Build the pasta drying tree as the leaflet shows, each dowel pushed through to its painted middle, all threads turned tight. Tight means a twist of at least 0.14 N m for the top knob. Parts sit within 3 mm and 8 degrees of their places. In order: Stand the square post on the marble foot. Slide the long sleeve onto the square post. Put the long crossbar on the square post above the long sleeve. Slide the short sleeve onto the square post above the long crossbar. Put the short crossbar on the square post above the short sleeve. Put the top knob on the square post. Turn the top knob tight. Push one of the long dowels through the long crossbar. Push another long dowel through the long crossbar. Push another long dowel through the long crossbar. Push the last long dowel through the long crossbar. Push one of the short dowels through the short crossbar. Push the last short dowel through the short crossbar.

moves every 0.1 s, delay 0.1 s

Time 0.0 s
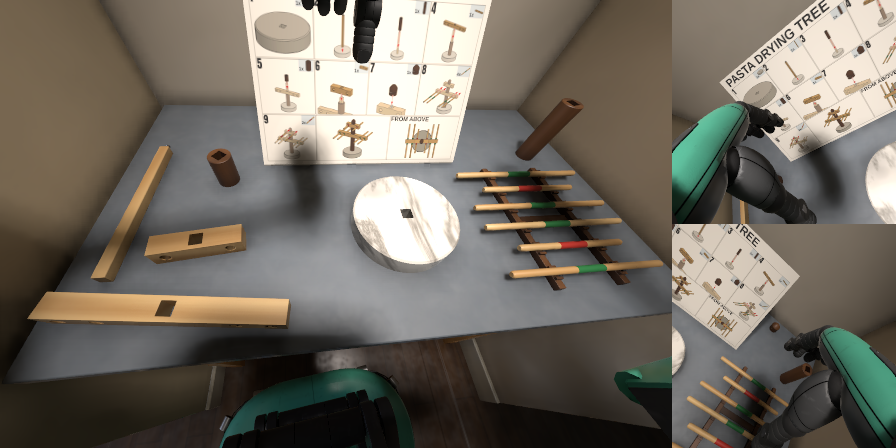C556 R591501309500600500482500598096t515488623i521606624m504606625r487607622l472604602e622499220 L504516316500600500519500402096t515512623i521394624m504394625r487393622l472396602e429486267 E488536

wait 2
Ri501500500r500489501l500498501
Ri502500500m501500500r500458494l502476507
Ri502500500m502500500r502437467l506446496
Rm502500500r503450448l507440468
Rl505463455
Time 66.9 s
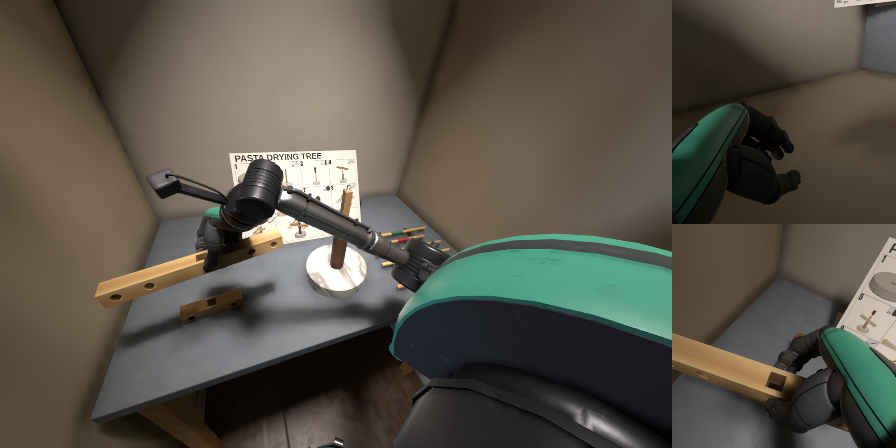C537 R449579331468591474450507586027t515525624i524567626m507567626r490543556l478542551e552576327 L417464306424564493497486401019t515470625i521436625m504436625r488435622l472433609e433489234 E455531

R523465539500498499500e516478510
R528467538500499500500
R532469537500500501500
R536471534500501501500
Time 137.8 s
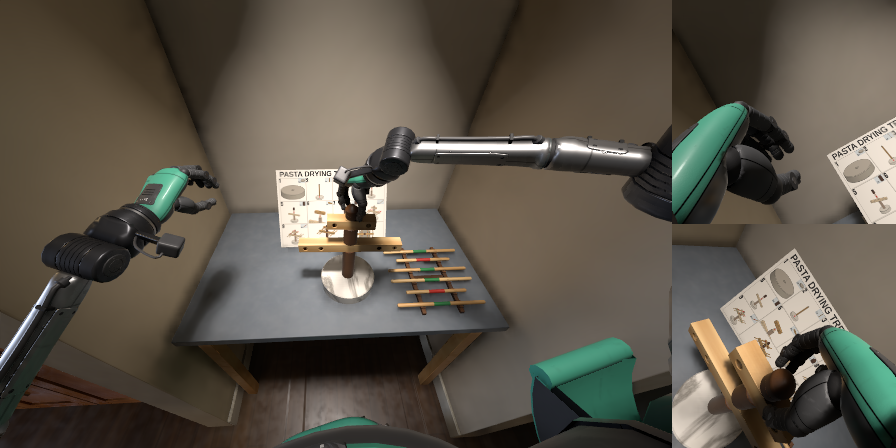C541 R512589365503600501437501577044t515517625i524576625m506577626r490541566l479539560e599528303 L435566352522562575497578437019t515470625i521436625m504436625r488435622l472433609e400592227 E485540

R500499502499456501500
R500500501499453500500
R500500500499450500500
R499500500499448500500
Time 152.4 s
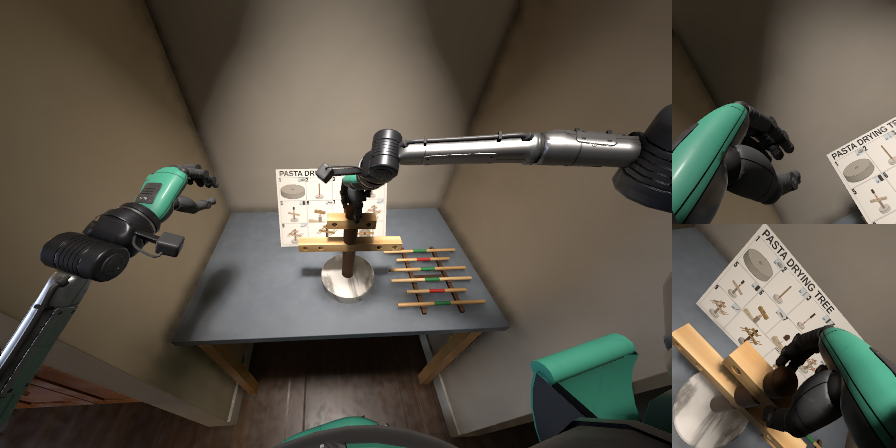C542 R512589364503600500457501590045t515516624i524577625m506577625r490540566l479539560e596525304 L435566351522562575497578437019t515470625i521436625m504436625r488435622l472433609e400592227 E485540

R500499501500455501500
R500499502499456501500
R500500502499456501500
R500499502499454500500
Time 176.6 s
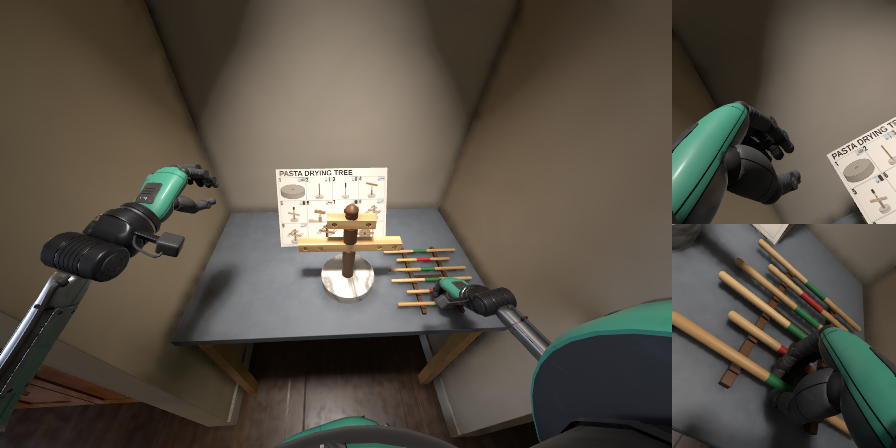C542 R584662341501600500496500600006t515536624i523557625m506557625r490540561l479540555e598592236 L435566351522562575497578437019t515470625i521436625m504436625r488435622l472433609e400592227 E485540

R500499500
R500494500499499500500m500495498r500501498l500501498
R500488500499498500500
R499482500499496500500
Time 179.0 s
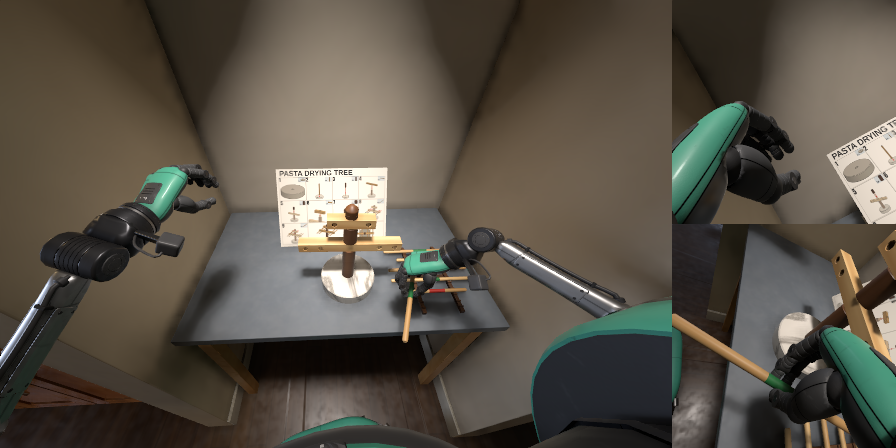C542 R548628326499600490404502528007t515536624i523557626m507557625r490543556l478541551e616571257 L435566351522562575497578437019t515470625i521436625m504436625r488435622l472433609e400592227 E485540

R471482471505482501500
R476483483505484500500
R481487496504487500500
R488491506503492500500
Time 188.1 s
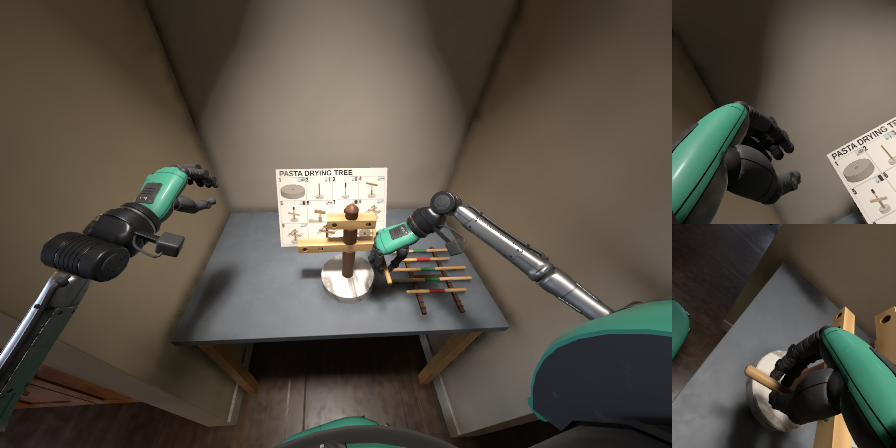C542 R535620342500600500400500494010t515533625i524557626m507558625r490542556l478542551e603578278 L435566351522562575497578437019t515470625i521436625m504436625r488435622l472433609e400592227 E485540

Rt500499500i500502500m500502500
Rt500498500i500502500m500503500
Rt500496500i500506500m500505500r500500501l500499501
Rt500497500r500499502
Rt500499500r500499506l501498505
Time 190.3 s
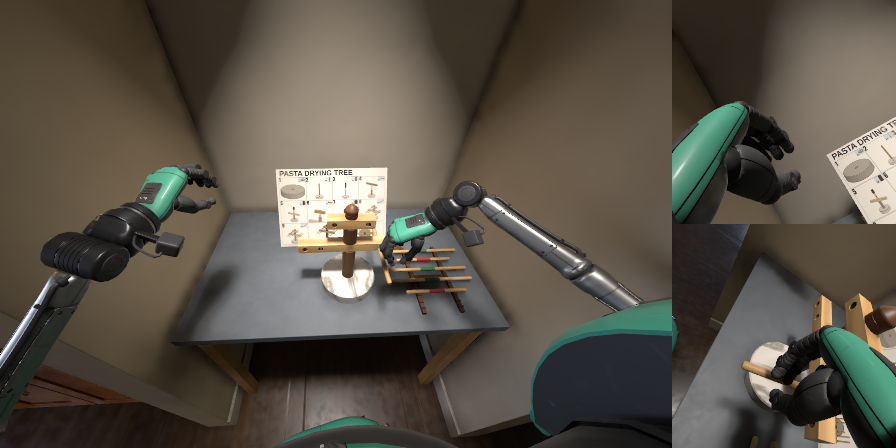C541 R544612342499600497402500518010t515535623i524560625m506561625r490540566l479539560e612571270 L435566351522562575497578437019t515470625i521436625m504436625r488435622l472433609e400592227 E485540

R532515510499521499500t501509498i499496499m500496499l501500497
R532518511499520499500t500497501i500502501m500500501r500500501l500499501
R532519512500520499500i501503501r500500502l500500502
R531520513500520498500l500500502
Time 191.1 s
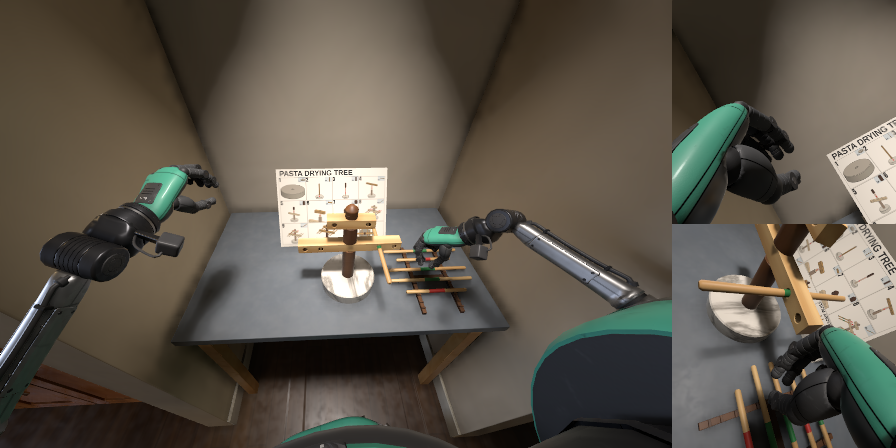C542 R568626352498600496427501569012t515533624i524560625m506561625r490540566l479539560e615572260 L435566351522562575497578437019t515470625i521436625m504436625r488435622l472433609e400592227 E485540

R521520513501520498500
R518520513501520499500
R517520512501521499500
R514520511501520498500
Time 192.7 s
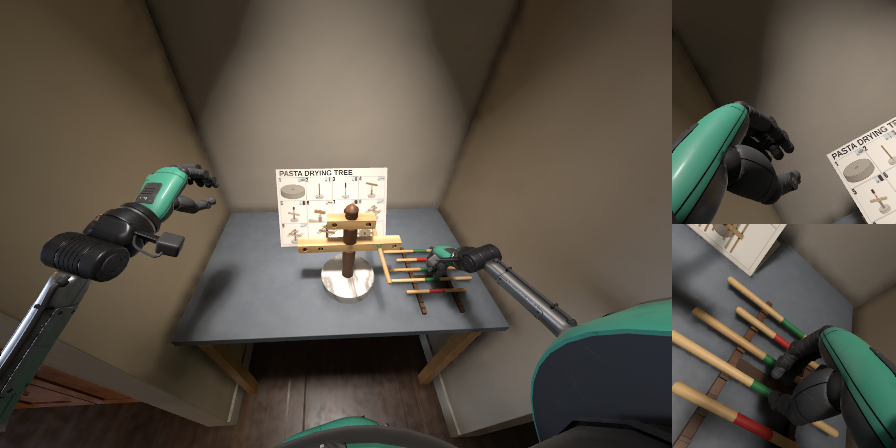C542 R583652362501600499495501600012t515533624i523560625m506561625r490540566l479539560e603588257 L435566351522562575497578437019t515470625i521436625m504436625r488435622l472433609e400592227 E485540

R500511501
R500514501501501500500
R500517500
R500517500
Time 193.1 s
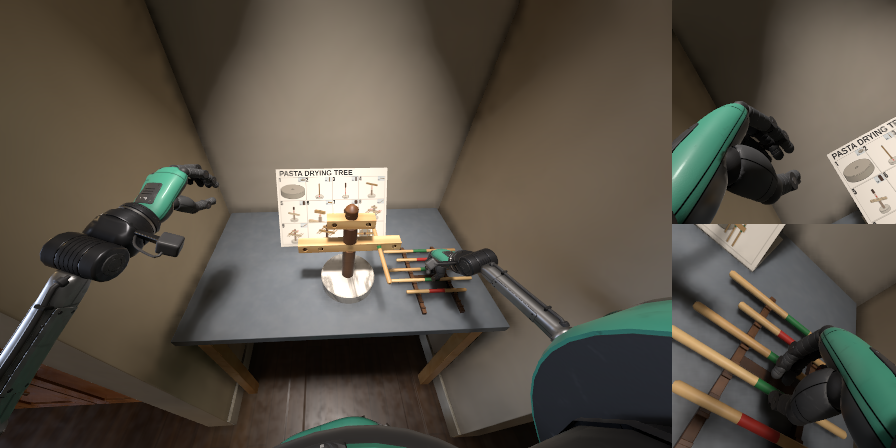C542 R583657362501600500496500600012t515533624i523560625m506561625r490540566l479539560e601590258 L435566351522562575497578437019t515470625i521436625m504436625r488435622l472433609e400592227 E485540

R500514500
R500510500
R500506500
hold
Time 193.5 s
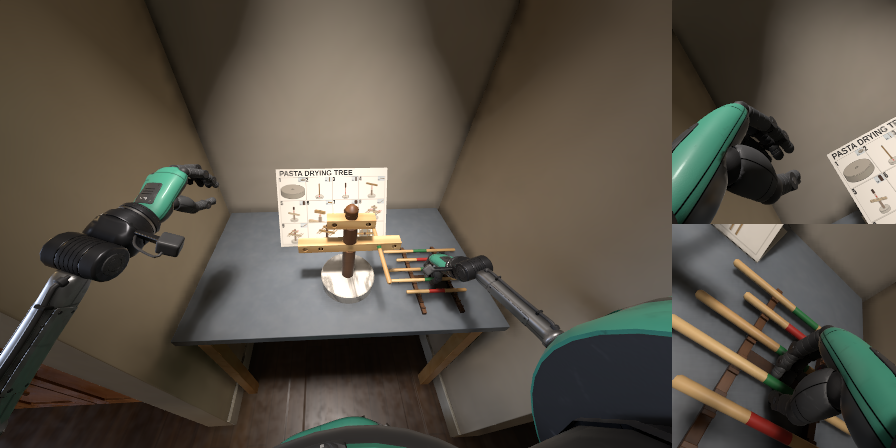C542 R583662363501600500496500600012t515533624i523560625m506561625r490540566l479539560e599591258 L435566351522562575497578437019t515470625i521436625m504436625r488435622l472433609e400592227 E485540

hold
Rt500503500i500497500m500498500
Rt500505500i500495500m500495500
Rt500505500i500495500
Rt500502499i500499499m500500499
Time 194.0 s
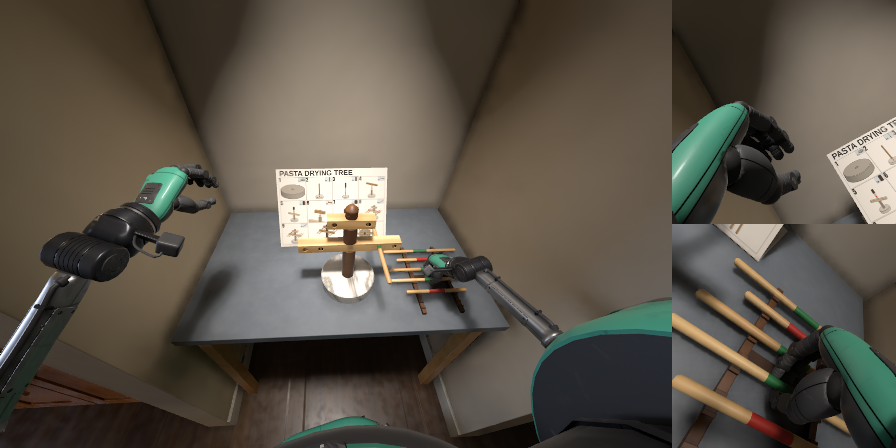C542 R583662363501600500496500600009t515534625i524558626m506558626r490540566l479539560e599591258 L435566351522562575497578437019t515470625i521436625m504436625r488435622l472433609e400592227 E485540

Rt501507498i499498499m500499499r500500499l500500499
Rt501511496i499496498m500497498r500500497l500500497
Rt501512496i499495498m500495498l501500497
Ri499494498r500500497
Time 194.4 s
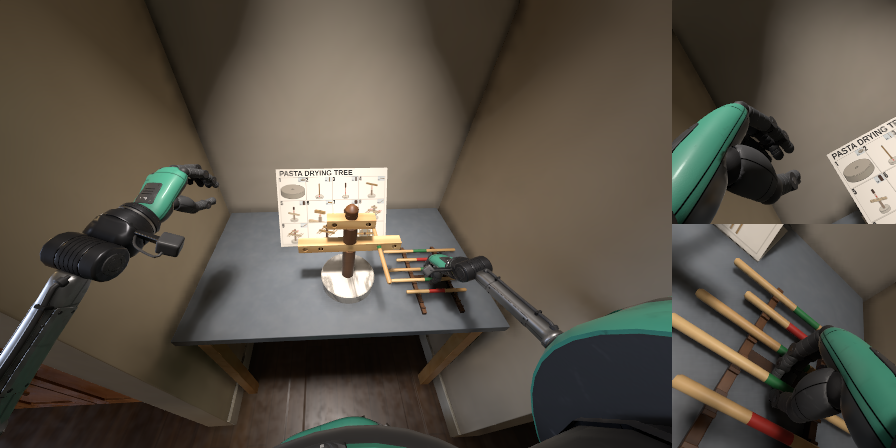C542 R583662363501600500496500600007t515536624i524558625m507559625r490540564l479539558e599591258 L435566351522562575497578437019t515470625i521436625m504436625r488435622l472433609e400592227 E485540

Rr500500497l501501497
Rm499495498
Rr500500497l500500498
Rr500500497l500500498
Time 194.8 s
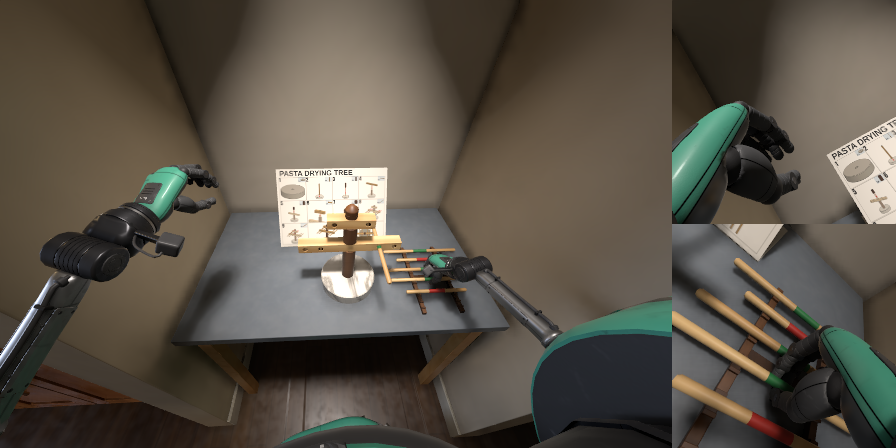C542 R583662363501600500496500600006t515537624i524558625m506559625r491540560l479540554e599591258 L435566351522562575497578437019t515470625i521436625m504436625r488435622l472433609e400592227 E485540

R500496499
R500490499500500501500t501510497r499501498l500501498
R500481498500499503500
R499471496501499506500
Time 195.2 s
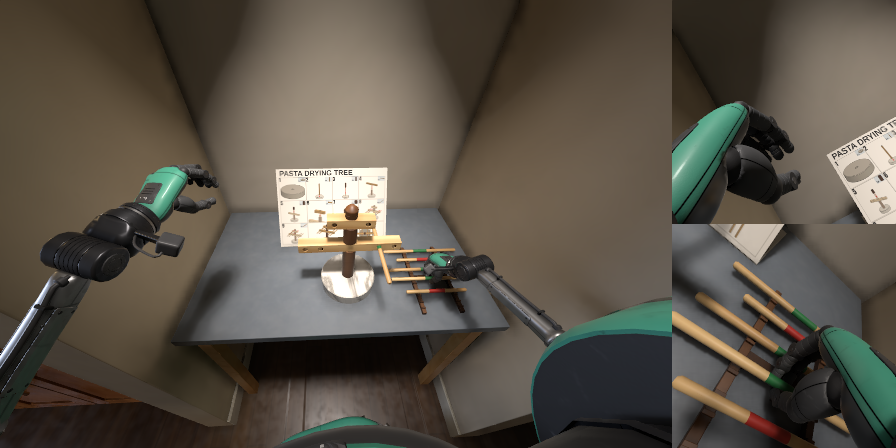C542 R583658362500600500496500600007t515536624i524558625m506558625r490541558l479541552e601590257 L435566351522562575497578437019t515470625i521436625m504436625r488435622l472433609e400592227 E485540

R498460492502497509500r500501499l500501499
R495453488503496512500
R492448487504493512500
R487445488505491511500r500501499
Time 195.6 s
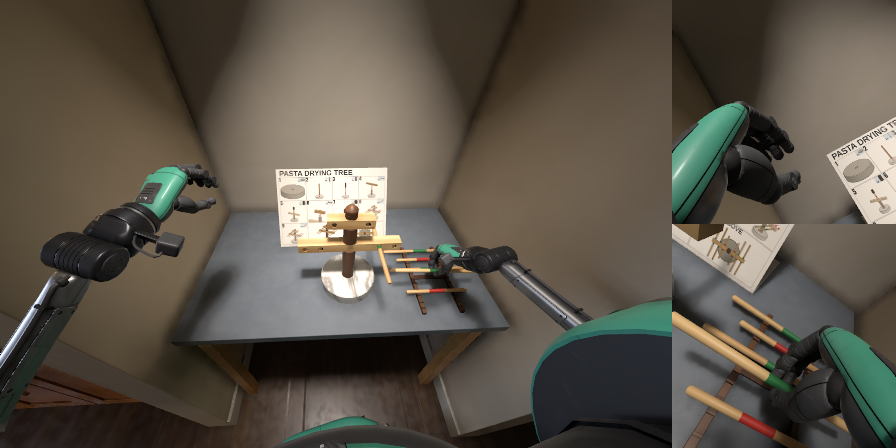C542 R580641358486599504490495599007t515536624i524558625m506558625r490542557l478542551e609582251 L435566351522562575497578437019t515470625i521436625m504436625r488435622l472433609e400592227 E485540

R482445489506489509500
R477446491506487507500
R471449491505485504500
R465452491505483502500
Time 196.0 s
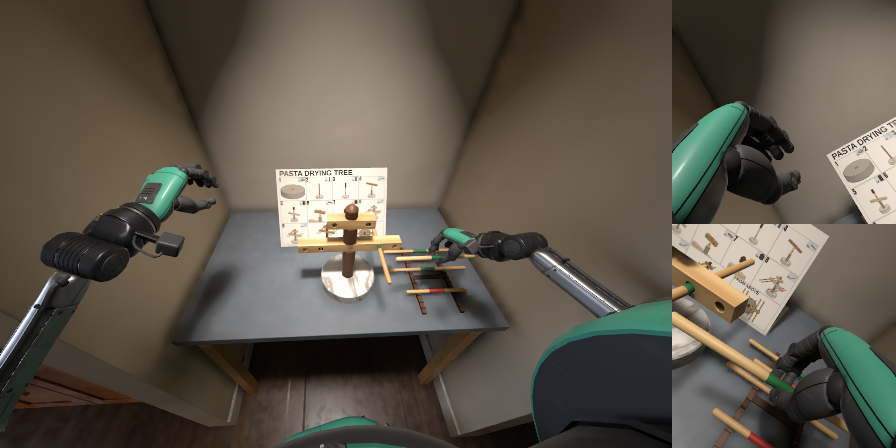C541 R571619355476597508474485596007t515536624i524558625m506558625r490542556l478542551e615575247 L435566351522562575497578437019t515470625i521436625m504436625r488435622l472433609e400592227 E485540

R460460488505482501500
R455467485505481500500
R451475481505480498500
R449483477504480497500
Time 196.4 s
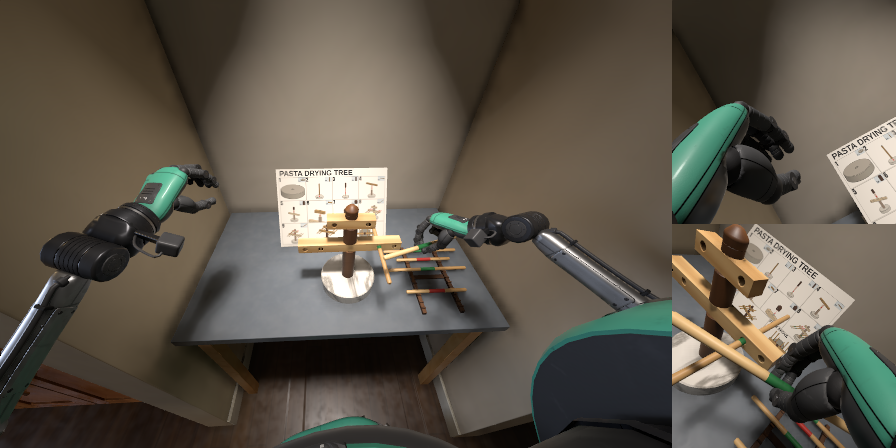C542 R553606349474596508450480584007t515536624i524558625m506558625r490542556l478542551e616572250 L435566351522562575497578437019t515470625i521436625m504436625r488435622l472433609e400592227 E485540

R448491474504481497500
R447498472503481496500
R448504470503481496500
R449508469503481495500
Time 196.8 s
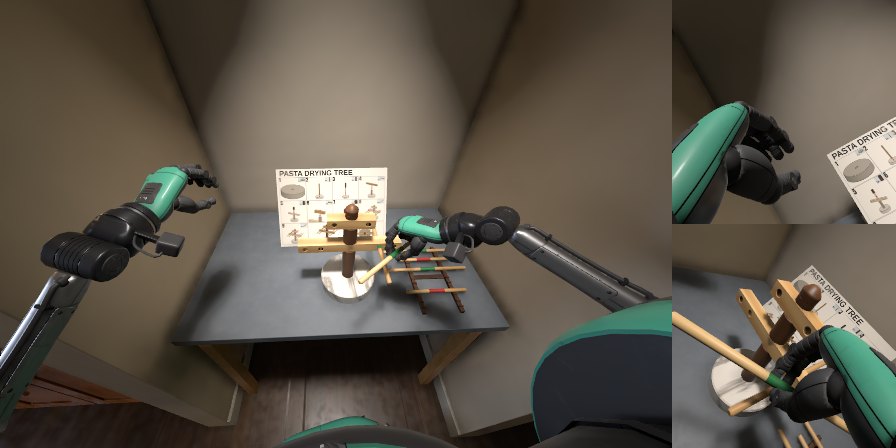C542 R533604338479597506429480567007t515536624i524558625m506558625r490542556l478542551e617569257 L435566351522562575497578437019t515470625i521436625m504436625r488435622l472433609e400592227 E485540

R450512468502481495500
R451514468502481495500e483518522
R453516469501480495500e476527520
R456518471501480495500e472530519
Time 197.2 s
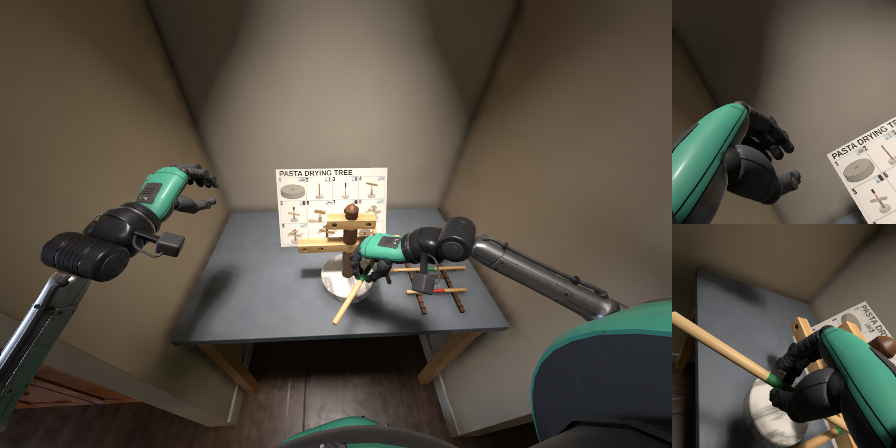C542 R513610325485599504412485545007t515536624i524558625m506558625r490542556l478542551e611575266 L435566351522562575497578437019t515470625i521436625m504436625r488435622l472433609e400592227 E485540

R460518475501480494500e470527519
R464517478501480494500
R469514484501480494500
R476513490500480493500
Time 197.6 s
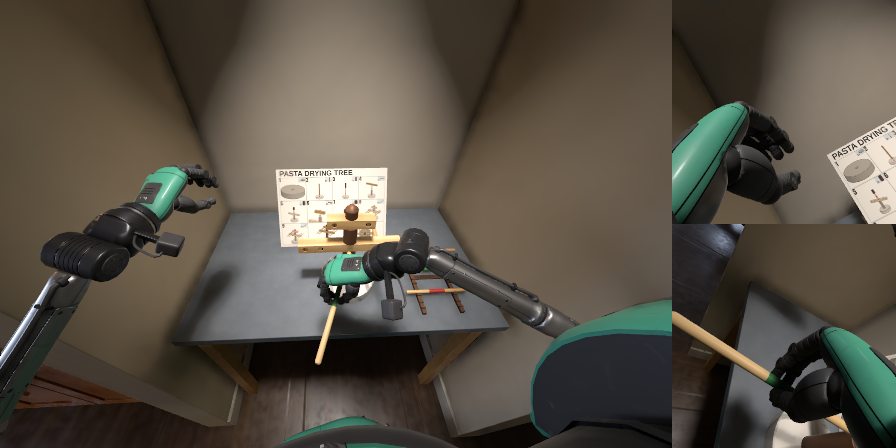C541 R499617316493600502402493519006t515536624i524558625m506558625r490542556l478542551e599585274 L435566351522562575497578437019t515470625i521436625m504436625r488435622l472433609e400592227 E485540

R482509497500482494500
R487506504499485495500
R491504508499489496500
R495502510500493497500
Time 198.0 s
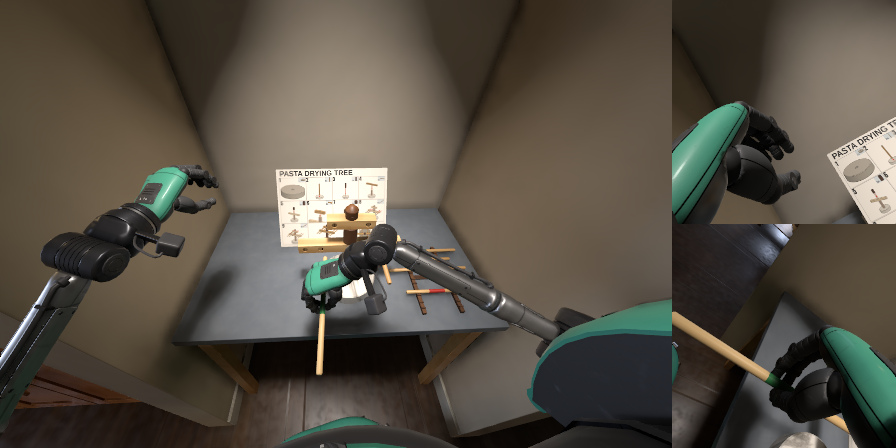C542 R494621317501600500400501498006t515536624i524558625m506558625r490542556l478542551e590587282 L435566351522562575497578437019t515470625i521436625m504436625r488435622l472433609e400592227 E485540

R498500508
R500500504500499500500
hold
hold
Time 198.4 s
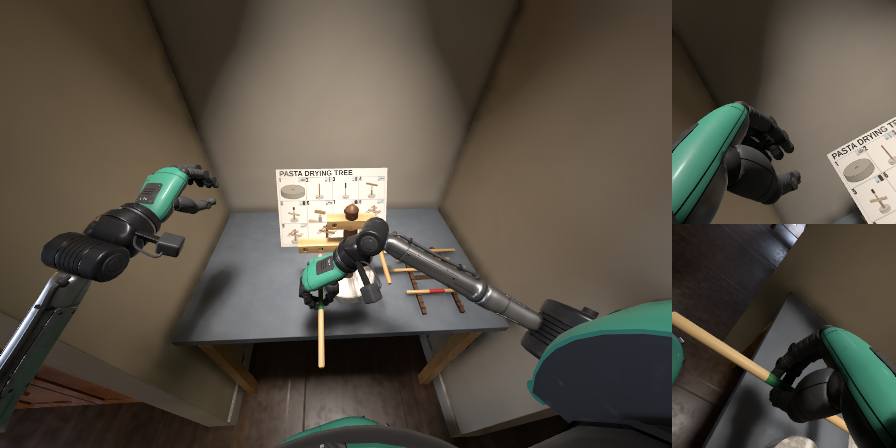C541 R493621319502600500400502494006t515536624i524558625m506558625r490542556l478542551e588587284 L435566351522562575497578437019t515470625i521436625m504436625r488435622l472433609e400592227 E485540

hold
R499500502
R499501505501501500500
R499501508502501500500
R500501509
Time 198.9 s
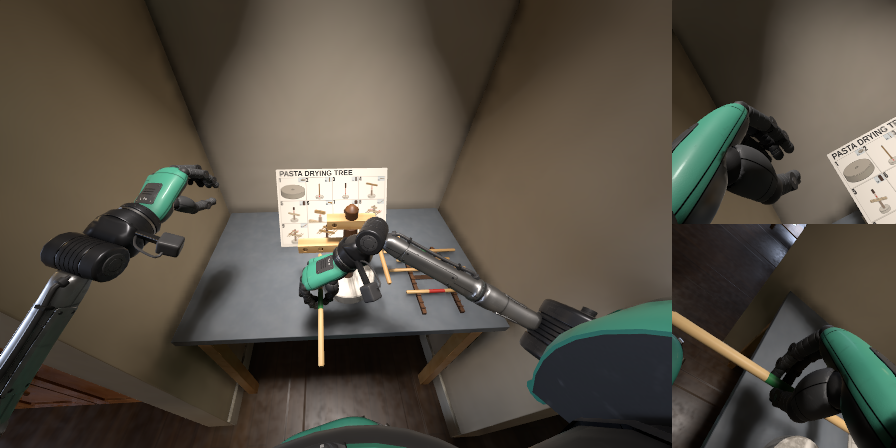C541 R493621320502600501400502495006t515536624i524558625m506558625r490542556l478542551e588587284 L435566351522562575497578437019t515470625i521436625m504436625r488435622l472433609e400592227 E485540

R500501511
R500501512
R499500511
R499499509
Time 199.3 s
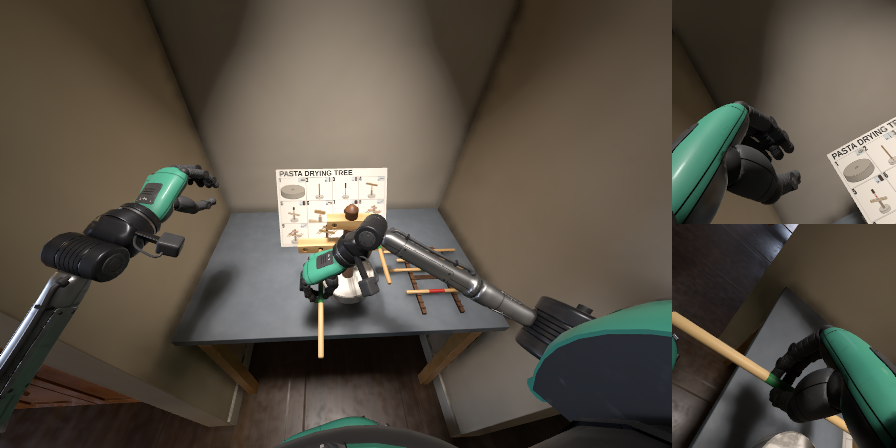C541 R493622324502600502400502495006t515536624i524558625m506558625r490542556l478542551e586587286 L435566351522562575497578437019t515470625i521436625m504436625r488435622l472433609e400592227 E485540

R500499505
hold
hold
hold
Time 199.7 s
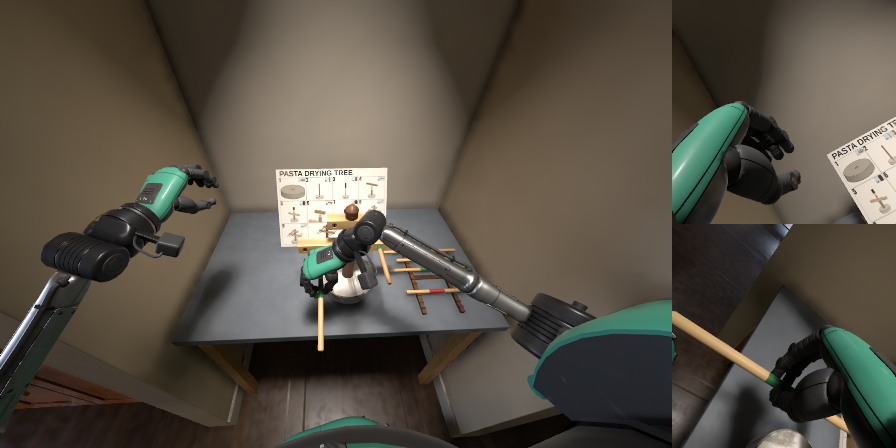C541 R493621326502600502400502495006t515536624i524558625m506558625r490542556l478542551e585587286 L435566351522562575497578437019t515470625i521436625m504436625r488435622l472433609e400592227 E485540

R500500503
R499500508
R499499515
R499499520500501500500
R499499525
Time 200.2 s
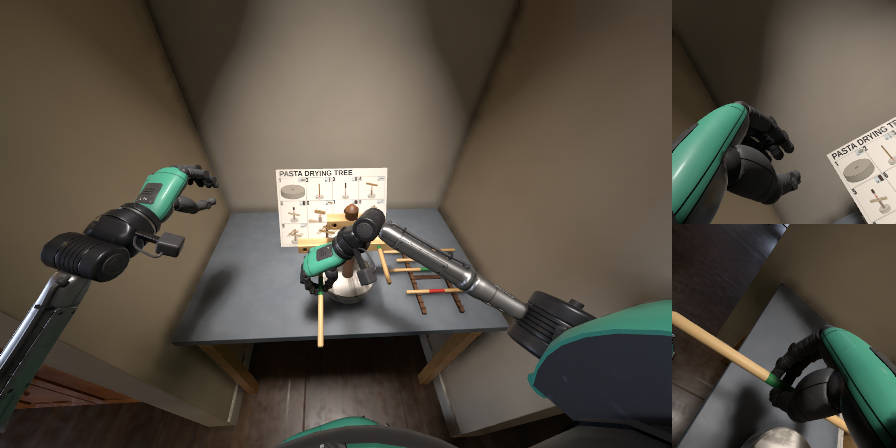C541 R493621330502600502400502495006t515536624i524558625m506558625r490542556l478542551e583587288 L435566351522562575497578437019t515470625i521436625m504436625r488435622l472433609e400592227 E485540

R499500526
R499499523
R499499517t500507498i499496499m500496499
R500499509t500503499i500498499m500499499
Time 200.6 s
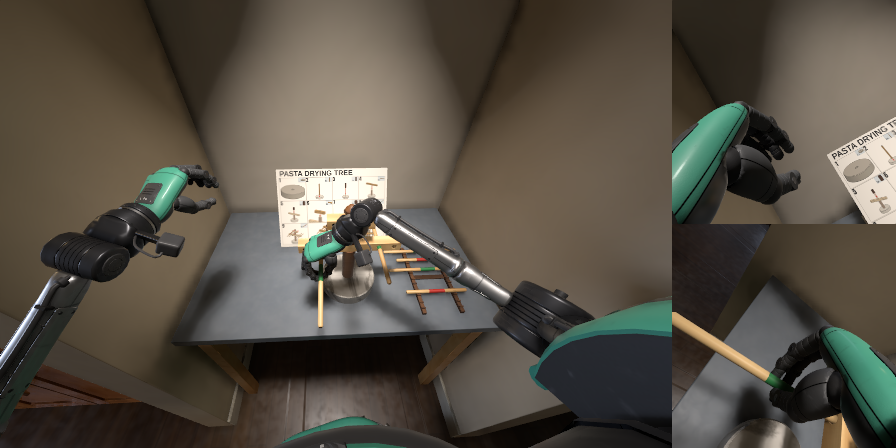C542 R492621340502600502400502496007t515536624i524558625m506558625r490542556l478542551e579585292 L435566351522562575497578437019t515470625i521436625m504436625r488435622l472433609e400592227 E485540

R500500503t500499500i500501500m500501500
Rt500499500
Rt500499500i500502500m500502500
Rt500498500i500503500m500503500
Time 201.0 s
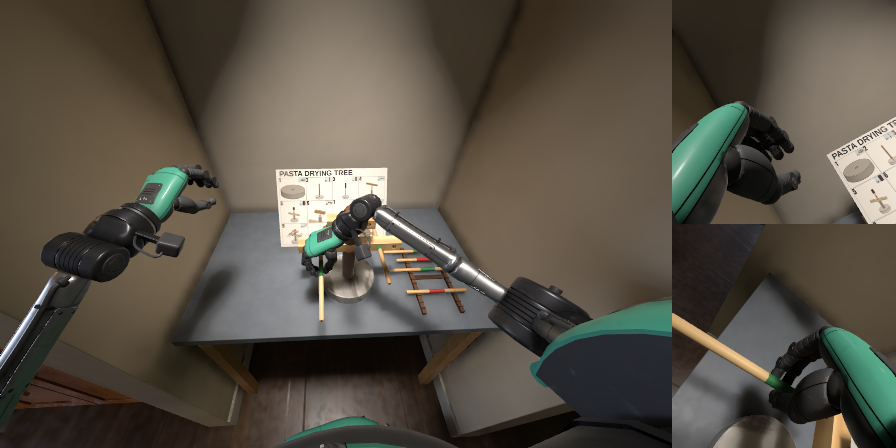C541 R492621341502600502400502496010t515534624i524559625m506560625r490542556l478542551e579585292 L435566351522562575497578437019t515470625i521436625m504436625r488435622l472433609e400592227 E485540

Rt500496500i500504500m500504500
Rm500502500r500500501
Rm500501500r500498503l501498503
Rr500498506l501498506
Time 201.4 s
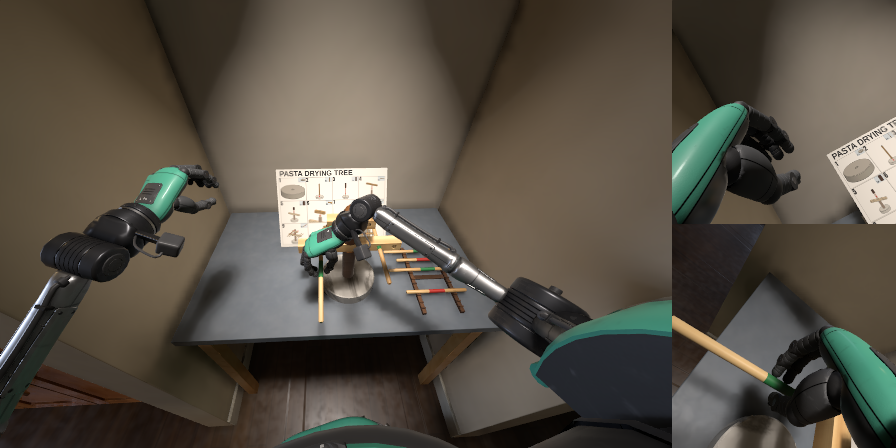C541 R492621341502600502400502496017t515531624i524563625m506563625r490542557l478541551e579585292 L435566351522562575497578437019t515470625i521436625m504436625r488435622l472433609e400592227 E485540

R500500499r500499504
R500500494502500500500t500499500r500500502l500500502
R501501487503500500500m500501500r500500502l500500502
R501502477503500500500
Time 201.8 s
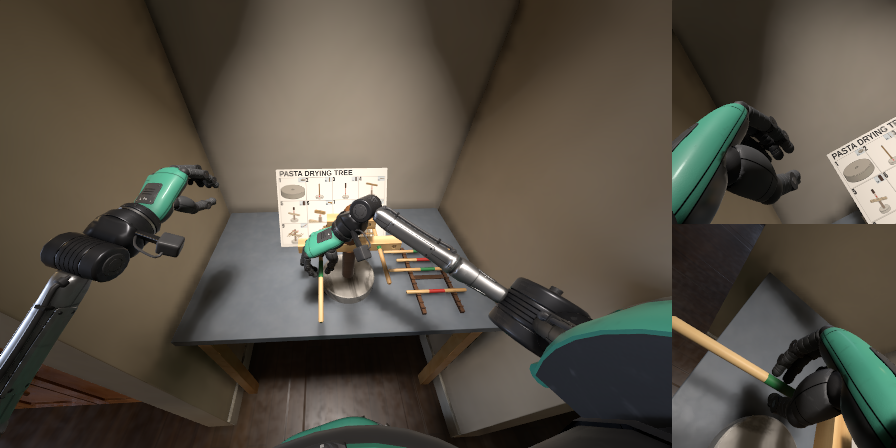C542 R492621340502600503400502496018t515530624i524563625m506563625r490541562l479540556e580586291 L435566351522562575497578437019t515470625i521436625m504436625r488435622l472433609e400592226 E485540

R502502470503500500500r500500502
R502502465r500500502l500500502
R502501464r500500502
R501501469r500500502
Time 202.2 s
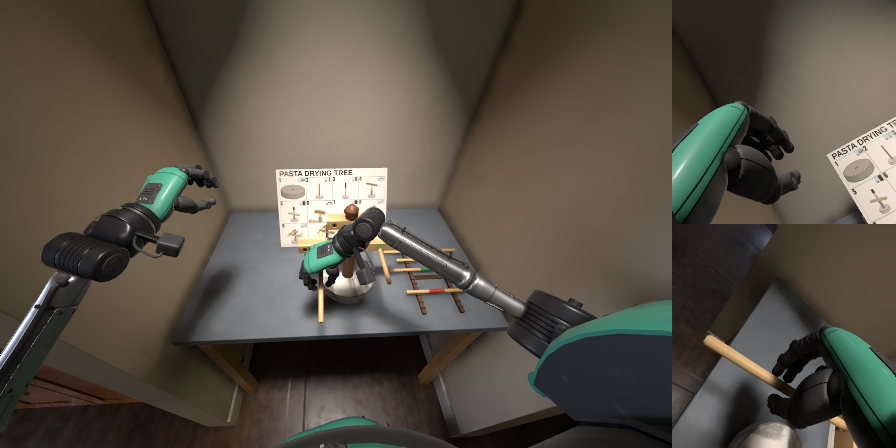C541 R493622328502600507400502496019t515530624i524563625m506564625r490540564l479539559e587587285 L435566351522562575497578437019t515470625i521436625m504436625r488435622l472433609e400592227 E485540

R501501478
R500501488
R500500496
hold
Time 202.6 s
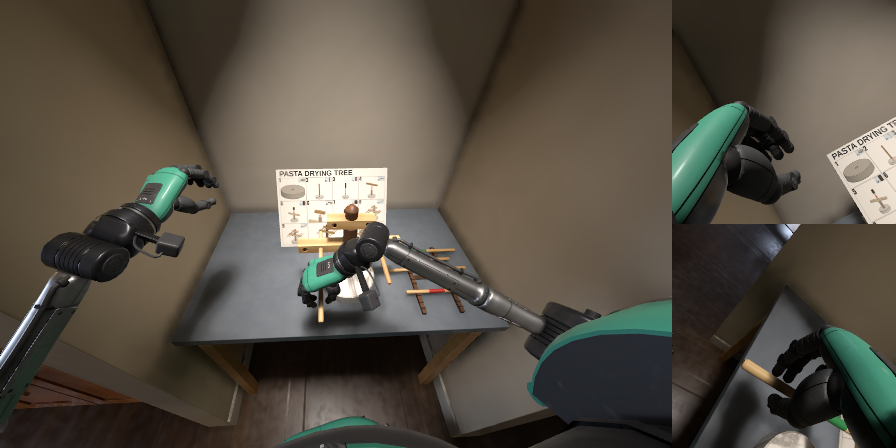C541 R493623320502600507400502496019t515530624i524563625m506564625r490540566l478539560e589587283 L435566351522562575497578437019t515470625i521436625m504436625r488435622l472433609e400592227 E485540

Rt500503500i500497500m500498500
Rt500505500i500495500m500495500
Rt500505500i500495500
Rt500505500i500495500m500495500
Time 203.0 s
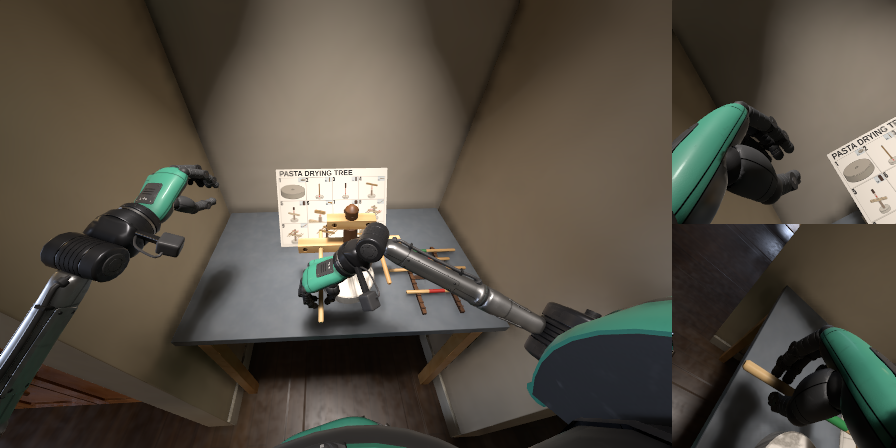C541 R493623320502600507400502496011t515534624i524559626m506560625r490540566l478539560e589587283 L435566351522562575497578437019t515470625i521436625m504436625r488435622l472433609e400592227 E485540

Rt500505500i500494500m500495500
Rt500500499i500499500m500495500
Rt501505498i499498499m500499499
Rt501510497i499497498m500498498r500500498l501500498
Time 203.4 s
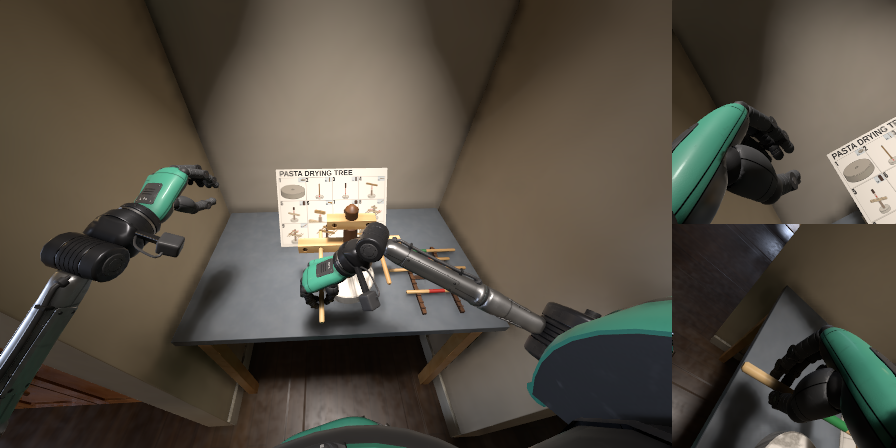C541 R493623320502600507400502496008t515534625i524557626m506557626r490540566l478539560e589587283 L435566351522562575497578437019t515470625i521436625m504436625r488435622l472433609e400592227 E485540

Rt501514496i499495498m500497498r500500497
Rt501512497m499496498l501500497
Ri499494498m499495498r500500497
Rt501510497r500500497l500500498
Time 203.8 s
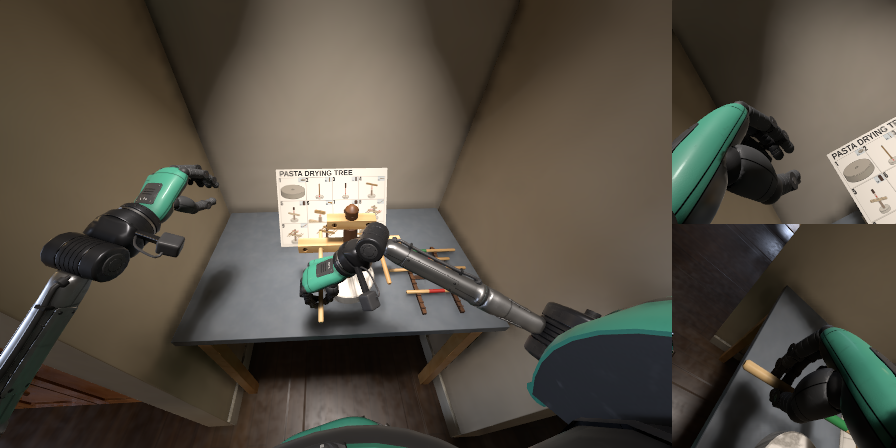C541 R493623320502600507400502496006t515536624i524557626m506558625r490540563l479539557e589587283 L435566351522562575497578437019t515470625i521436625m504436625r488435622l472433609e400592227 E485540

Rr500500497l500500498
hold
R500499500r500500497l500501498
R500497500499500500500
R499496502498500500500r500501497l500501498
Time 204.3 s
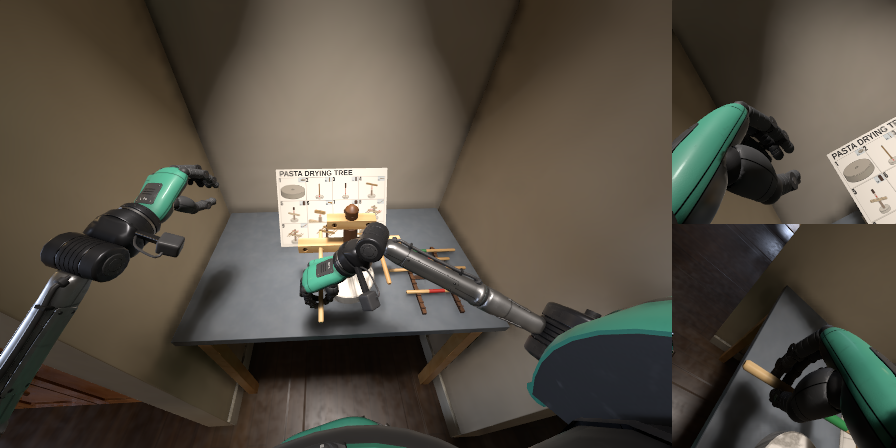C541 R493623320502600507400502496006t515536624i524557626m506558625r491540559l479540554e589587283 L435566351522562575497578437019t515470625i521436625m504436625r488435622l472433609e400592227 E485540

R499496507498501500500
R498496513498501500500
R498497519r499501499l500501499
R498499523
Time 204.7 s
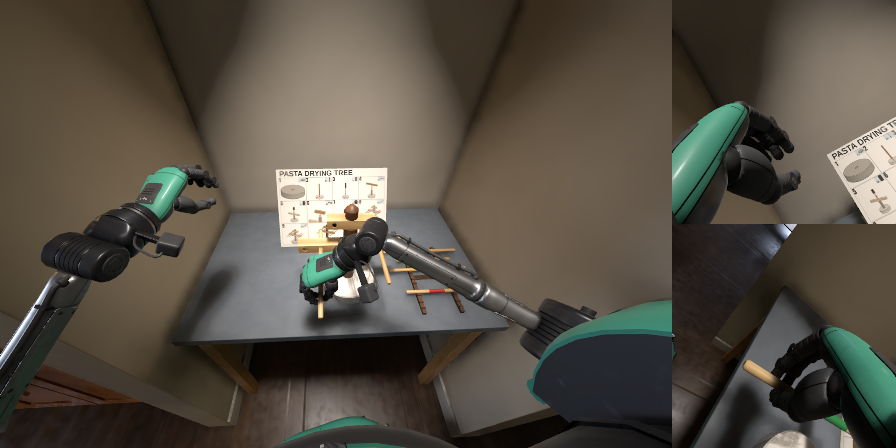C541 R492621324502600504400502497006t515536624i524557626m506558625r491541557l479541552e586587285 L435566351522562575497578437019t515470625i521436625m504436625r488435622l472433609e400592227 E485540

R499500526
R499500527r500502499l500500499
R498499527501501500500
R498499526
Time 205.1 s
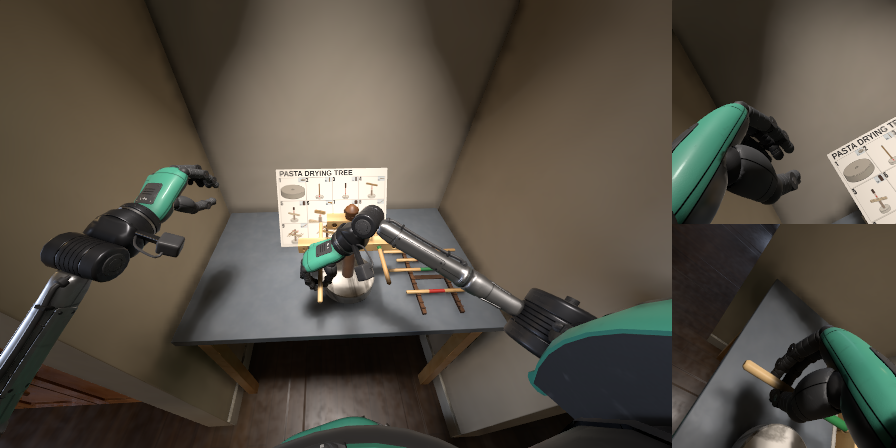C541 R492621334502600503400502497006t515536624i524557626m506558625r490543556l478542551e582586290 L435566351522562575497578437019t515470625i521436625m504436625r488435622l472433609e400592227 E485540

R498499522
R499499515
R499499507
hold
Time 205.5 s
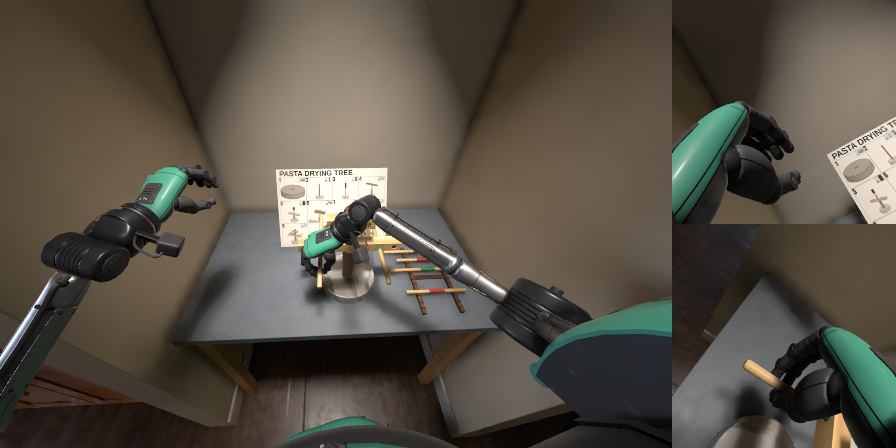C542 R491621342502600504400502498006t515536624i524557626m506558625r490543556l478542551e579585292 L435566351522562575497578437019t515470625i521436625m504436625r488435622l472433609e400592227 E485540

hold
hold
Rt500505499i499497499m500498499
Rt501500500i500499500m500499500
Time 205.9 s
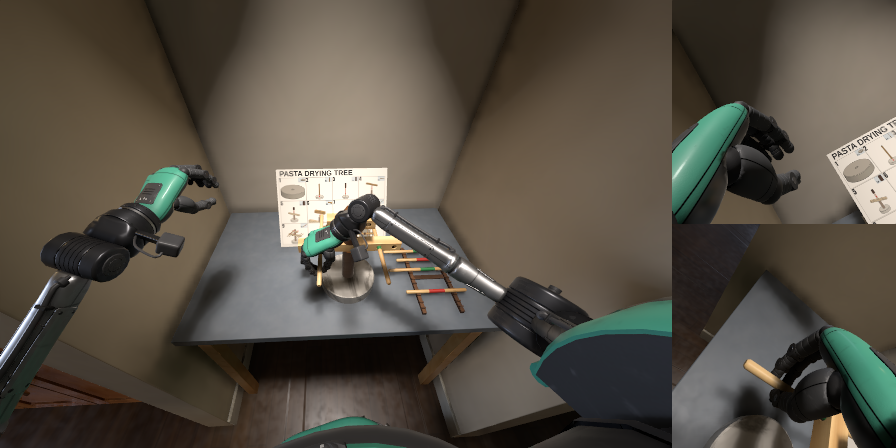C541 R491621342502600504400502498006t515536624i524557626m506558625r490543556l478542551e579585293 L435566351522562575497578437019t515470625i521436625m504436625r488435622l472433609e400592227 E485540

Rt500499500i500501500m500501500
Rt500499500i500502500m500502500
Rt500499500i500503500m500503500
Rt500498500i500503500m500503500
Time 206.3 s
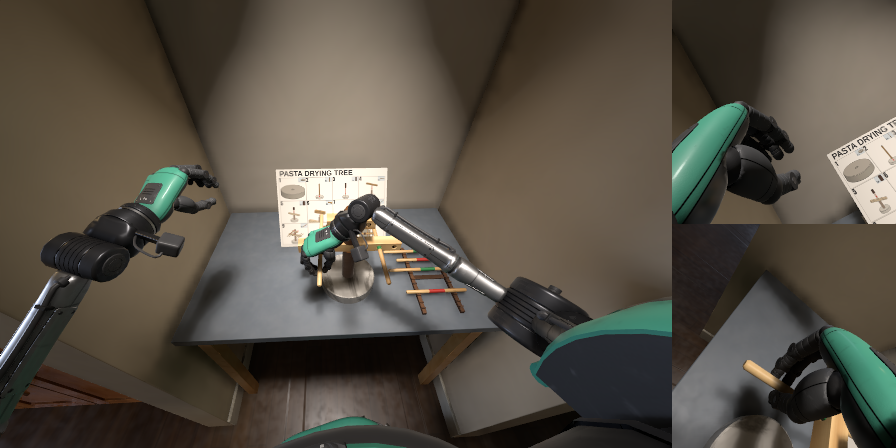C541 R491621342502600504400502498010t515534625i524559626m506560625r490543556l478542551e579585293 L435566351522562575497578437019t515470625i521436625m504436625r488435622l472433609e400592227 E485540

Rt500496500i500504500m500504500r500498504l500499503
hold
Rr500498507l501498506
Rr500500504l501500504
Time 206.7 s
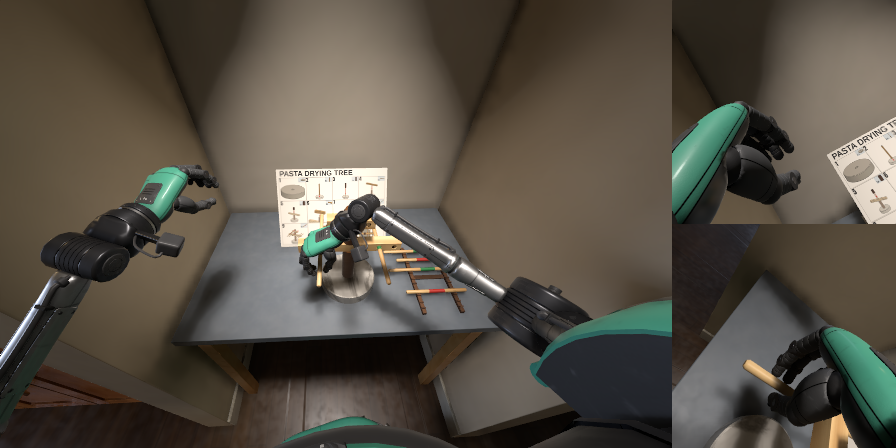C541 R491621342502600504400502498018t515530625i524563626m506564625r490541559l478540554e579585292 L435566351522562575497578437019t515470625i521436625m504436625r488435622l472433609e400592227 E485540

Rr500500504
Rl500500502
R500497500r500500502
R500490500r500500502
